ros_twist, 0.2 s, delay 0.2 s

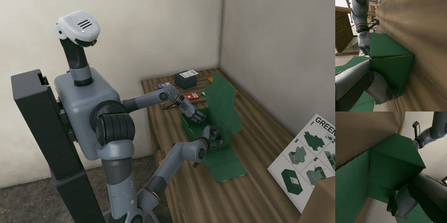R 540 -202 889, 92 -26 -30, 31 94 12, 0, tips 16 36 107, 24 50 109, 6 45 64, -14 43 56. L 576 8 858, 74 -18 -65, 25 97 2, 27, tips 17 -25 124, 25 -68 125, 6 -68 124, -14 -68 121. Base. Camera -69 -776 1613, 41 71 -57, 84 -53 -6

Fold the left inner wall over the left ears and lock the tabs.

right_twist: {linear: {x: -0.005, y: 0.002, z: 0.029}, angular: {x: 0.00, y: 0.00, z: 0.00}}
right_gripper: {position: 0.000}
right_thumb: {thumb_x: -0.002, thumb_y: -0.012, thumb_z: 0.001}
right_index: {index_x: 0.000, index_y: 0.012, index_z: 0.005}
right_middle: {middle_x: 0.000, middle_y: 0.000, middle_z: 0.000}
right_ring: {ring_x: 0.000, ring_y: 0.000, ring_z: 0.000}
left_twist: {linear: {x: -0.019, y: 0.002, z: 0.132}, angular: {x: 0.14, y: 0.65, z: 0.00}}
left_gripper: {position: 0.040}
left_thumb: {thumb_x: 0.000, thumb_y: 0.000, thumb_z: 0.000}
left_index: {index_x: 0.000, index_y: 0.000, index_z: 0.000}
left_middle: {middle_x: 0.000, middle_y: 0.000, middle_z: 0.000}
left_ring: {ring_x: 0.000, ring_y: 0.000, ring_z: 0.000}
cmd_vel: {linear: {x: 0.000, y: 0.000}, angular: {z: 0.00}}
